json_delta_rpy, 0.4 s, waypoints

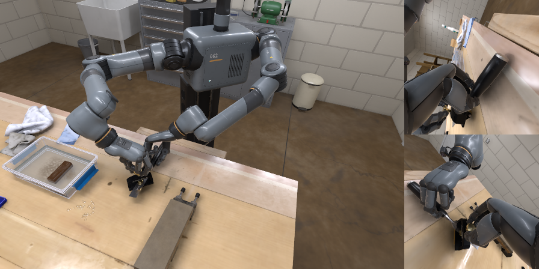R 428 -475 985, 10 0 -99, 50 87 5, 16, tips 17 30 123, 25 63 124, 6 63 123, -13 42 57. L 361 -409 930, 35 -41 -84, 63 77 -10, 15, tips 18 -29 123, 25 -61 125, 6 -59 124, -14 -42 57. Camera 929 -513 1570, -66 34 -67, 42 91 5

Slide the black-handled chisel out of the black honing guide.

{"right": {"position": {"x": -0.3, "y": 0.8, "z": -0.2}, "rotation": {"roll": -0.1, "pitch": 0.6, "yaw": 0.0}, "grip": 0.02, "thumb": {"thumb_x": 3.0, "thumb_y": 26.0, "thumb_z": -10.1}, "index": {"index_x": -0.9, "index_y": -13.4, "index_z": -4.5}, "middle": {"middle_x": 0.0, "middle_y": -11.2, "middle_z": -4.4}, "ring": {"ring_x": 0.2, "ring_y": -0.3, "ring_z": 0.3}}, "left": {"position": {"x": -5.6, "y": 3.8, "z": -1.2}, "rotation": {"roll": 0.0, "pitch": 0.1, "yaw": 0.1}, "grip": 0.00, "thumb": {"thumb_x": 5.1, "thumb_y": -26.5, "thumb_z": -9.5}, "index": {"index_x": -1.0, "index_y": 18.0, "index_z": -7.0}, "middle": {"middle_x": 0.0, "middle_y": 9.8, "middle_z": -4.0}, "ring": {"ring_x": 0.2, "ring_y": 0.4, "ring_z": 0.2}}}
